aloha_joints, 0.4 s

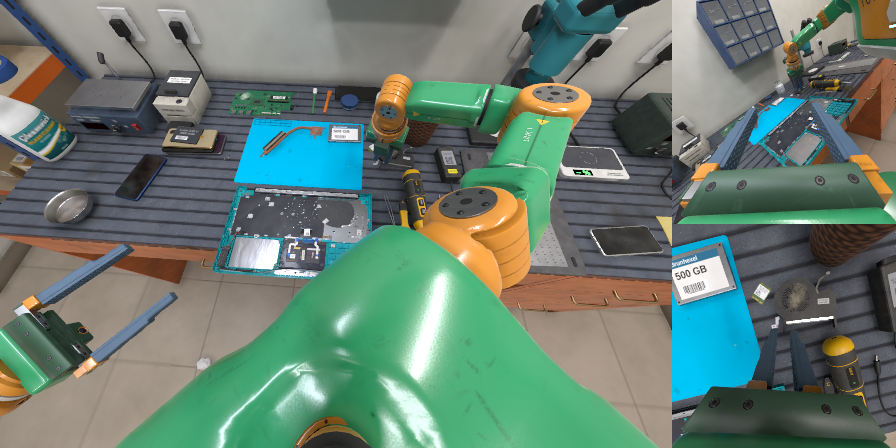R joints 47 84 -61 107 -116 77 90, 329 -404 806, 13 -27 -95, -90 -44 0, 17. L joints -1 53 4 104 -42 76 -96, 318 119 970, 11 -99 -7, -95 -8 -31, 80. Torso joints 733. Camera 98 -40 1279, 32 -27 -91, -65 -76 0
[-0.017, 0.929, 0.077, 1.814, -0.741, 1.329, -1.673, 1.00, 0.823, 1.471, -1.073, 1.869, -2.023, 1.347, 1.575, 0.22, 0.733]

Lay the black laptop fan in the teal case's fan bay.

[-0.016, 0.928, 0.077, 1.814, -0.741, 1.330, -1.673, 1.00, 0.787, 1.455, -1.095, 1.823, -2.045, 1.275, 1.560, 0.22, 0.733]
